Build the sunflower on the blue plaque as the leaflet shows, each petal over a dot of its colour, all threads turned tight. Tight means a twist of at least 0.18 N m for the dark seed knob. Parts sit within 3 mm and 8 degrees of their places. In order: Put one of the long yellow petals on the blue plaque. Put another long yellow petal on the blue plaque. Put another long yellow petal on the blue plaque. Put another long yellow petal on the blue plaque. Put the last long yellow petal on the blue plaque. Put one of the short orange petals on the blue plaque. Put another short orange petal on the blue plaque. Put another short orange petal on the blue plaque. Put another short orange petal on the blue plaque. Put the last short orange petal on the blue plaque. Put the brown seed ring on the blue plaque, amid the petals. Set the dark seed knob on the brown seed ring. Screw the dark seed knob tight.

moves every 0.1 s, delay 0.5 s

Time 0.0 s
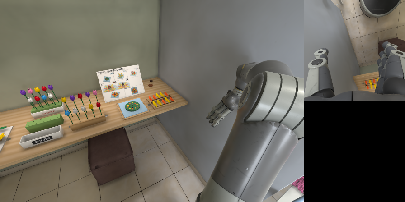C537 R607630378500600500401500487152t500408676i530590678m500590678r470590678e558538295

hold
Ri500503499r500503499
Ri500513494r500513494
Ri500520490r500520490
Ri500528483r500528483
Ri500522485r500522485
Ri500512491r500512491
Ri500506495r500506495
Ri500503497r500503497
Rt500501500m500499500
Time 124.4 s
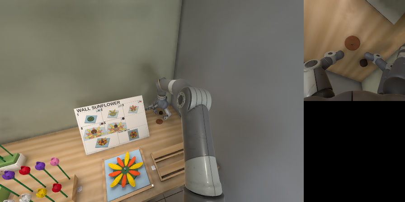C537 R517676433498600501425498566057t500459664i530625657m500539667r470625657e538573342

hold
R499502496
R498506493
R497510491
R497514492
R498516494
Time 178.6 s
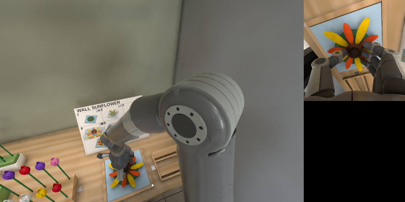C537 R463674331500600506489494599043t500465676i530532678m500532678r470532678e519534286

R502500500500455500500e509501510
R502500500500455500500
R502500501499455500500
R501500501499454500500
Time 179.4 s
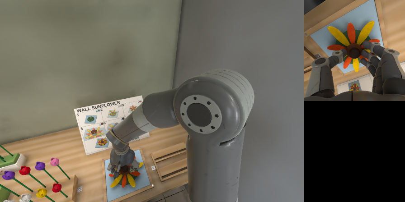C537 R464675330494600501400494505043t500465676i530532678m500532678r470532678e525535290

R501500502500446500500
R500500501500445500500
R499500501500445500500
R499500502500446500500
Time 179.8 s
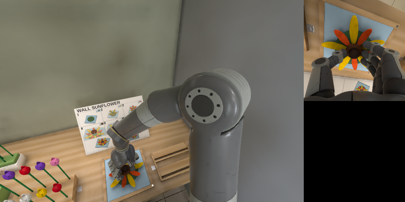C537 R465674331496600496423494437043t500465676i530532678m500532678r470532678e529536296

R499500502500452500500
R499500501500461500500
R500500500500477500500
hold
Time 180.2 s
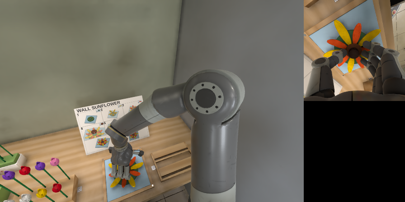C537 R465675331499600494485494401043t500465676i530532678m500532678r470532678e532540304

hold
hold
R499500501t500508500i500492500m500491500r500492500
R499500503t500511500i500489500m500488500r500489500
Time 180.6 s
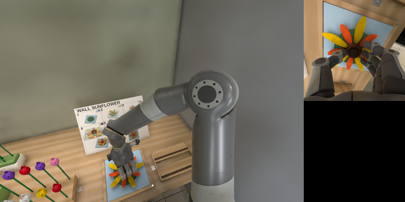C537 R465674332503600495558494419043t500465676i530532678m500532678r470532678e535543311

R499500503t500511500i500489500m500488500r500489500
R499500502t500501500i500501500m500499499r500501500
Rt500505497i500500499m500495497r500500499
Rt500514494i500496498m500489496r500496498
Rt500520492i500491497m500485495r500491497
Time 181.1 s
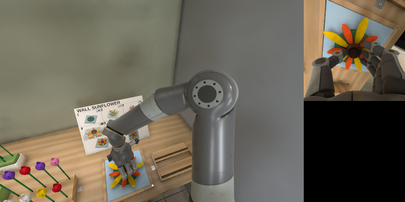C537 R465675332503600495560494420040t500467676i530531678m500530678r470531678e536544311

R500500501500502500500t500517493
R501500500500516500500t500519493i500493498m500481495r500493498
R502500499500532500500i500495499m500480495
R503499498500544500500m500479494
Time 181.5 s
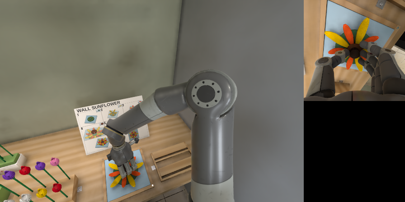C537 R464675333504600495559494420031t500474676i530524678m500527679r470524678e535544312

R503500498501551500500i500497500m500478494r500497500
R503500498501554500500t500518493m500477494
R502500497500555500500
R502500497500553500500
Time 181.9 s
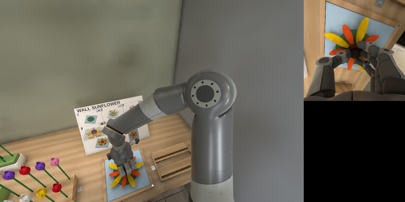C537 R464675333503600495551494414027t500478674i530515675m500528678r470516675e535544311

R501500497501552500500t500519493i500499500m500476493r500499500
R501500497501551500500
R500500497500550500500
R499500497500549499500i500498499m500474492r500498499
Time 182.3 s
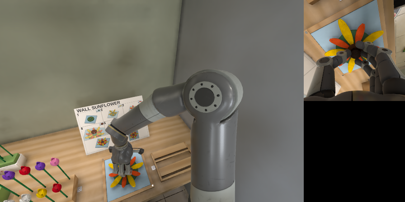C537 R465675333499600494479494402027t500479674i530511674m500529679r470512674e532540304

R499500498500548499500
R499500498500547499500
R498500499500546499500
R498500499500546499500
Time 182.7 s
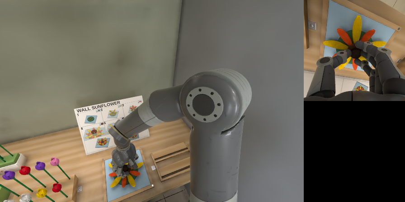C537 R466675331495600497415494448026t500479675i530510674m500529679r470511674e529536296

R498500499501545499500
R498500500500545500500
R498500500500546500500
R498500501500547499500
